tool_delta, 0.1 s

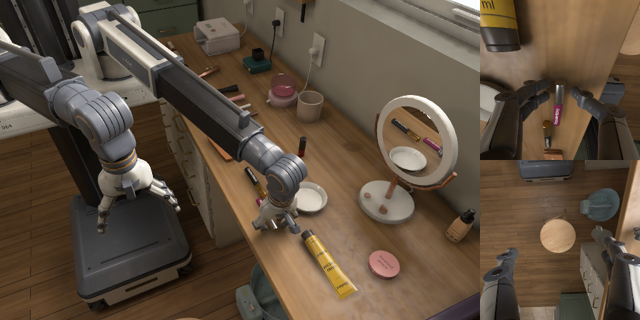R -215 552 419, 0 100 0, 91 0 41, 126, tips 0 -75 146, 12 74 147, -12 74 147. L 76 732 520, -4 98 20, -92 4 -40, 31, tips 0 25 145, 12 -24 146, -12 -24 147. Camera 1510, -1 69 72, 100 2 0

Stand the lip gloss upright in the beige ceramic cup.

R500500500500500500500 L500500501500500500490t500495500i500505500m500506500
